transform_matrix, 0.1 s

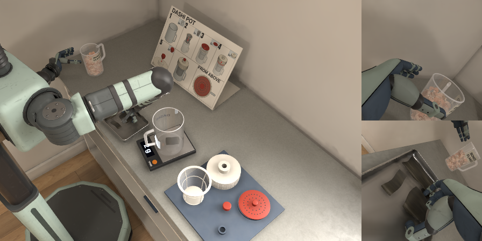R 403 -51 8, 1 -1 -100, 13 99 -1, 41, tips 12 2 96, 12 76 96, 5 37 62, -8 34 55. L 436 305 132, 93 -31 -18, -31 -95 0, 81, tips 12 11 103, 18 -89 104, 3 -90 106, -11 -90 102. Base. Camera -142 -815 1130, 47 40 -78, 65 -76 0
right matrix: -0.992 0.126 0.008 0.403 0.126 0.992 -0.008 -0.051 -0.009 -0.007 -1.000 0.008; gripper: 0.041; thumb: 0.012 0.002 0.096; index: 0.012 0.076 0.096; middle: 0.005 0.037 0.062; ring: -0.008 0.034 0.055
left matrix: 0.175 -0.309 0.935 0.436 -0.052 -0.951 -0.305 0.305 0.983 0.005 -0.183 0.132; gripper: 0.081; thumb: 0.012 0.011 0.103; index: 0.018 -0.089 0.104; middle: 0.003 -0.090 0.106; ring: -0.011 -0.090 0.102
base: 0.000 0.000 0.000

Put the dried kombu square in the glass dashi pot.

right matrix: -0.992 0.126 0.002 0.402 0.126 0.992 -0.009 -0.052 -0.003 -0.009 -1.000 -0.002; gripper: 0.033; thumb: 0.013 0.008 0.091; index: 0.013 0.069 0.091; middle: 0.005 0.036 0.062
left matrix: 0.176 -0.309 0.934 0.438 -0.052 -0.951 -0.305 0.306 0.983 0.005 -0.184 0.131; thumb: 0.013 0.011 0.104; index: 0.018 -0.088 0.105
